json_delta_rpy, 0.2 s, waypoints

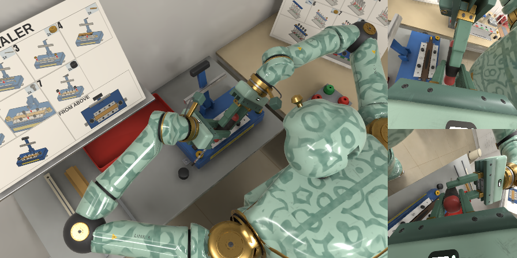R 363 37 239, -9 78 -62, 13 62 77, 31. L 362 56 227, -11 -78 -62, -99 2 15, 32. Base. Camera 1 392 1096, 41 -27 -87, -55 -83 1

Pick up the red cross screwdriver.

{"right": {"position": {"x": 0.6, "y": 0.1, "z": 0.6}, "grip": 0.00}, "left": {"position": {"x": 0.0, "y": 0.0, "z": 0.2}, "grip": 0.00}, "base": {"forward": 0.1, "left": -0.1, "turn_left": 0.0}}
